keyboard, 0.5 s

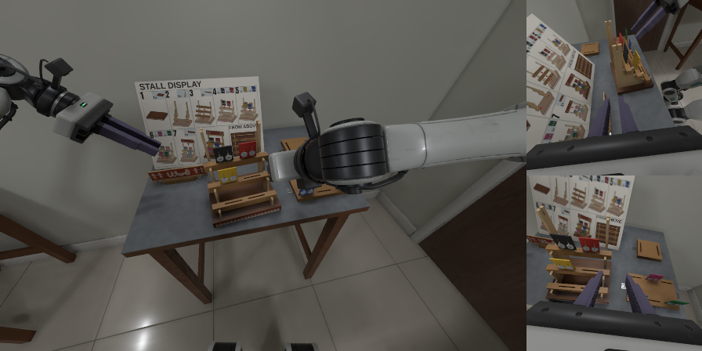R 49 295 336, -18 69 70, 97 0 25, 53. L -297 276 395, 70 70 15, 21 0 -98, 20. Base. Head 1 44. Camera 1248, 0 69 72, 100 0 0

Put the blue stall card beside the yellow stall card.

R> d81 f44 w7 e2
